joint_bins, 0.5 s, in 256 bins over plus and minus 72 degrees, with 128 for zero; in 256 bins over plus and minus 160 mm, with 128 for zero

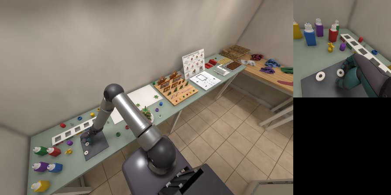R joints -9 76 28 88 -42 -11 20, 484 370 23, -24 28 -93, 76 65 0, 22, tips 15 21 124, 15 73 125, 6 43 74, -10 40 66, -21 39 60. Torso joints 847. Base. Camera 8 113 889, 55 -36 -76, -55 -84 0

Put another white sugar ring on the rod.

128 128 128 128 128 128 128 33 128 134 128 128 123 128 128 128 128 128 128 128 128 128 128 128 128 128 128
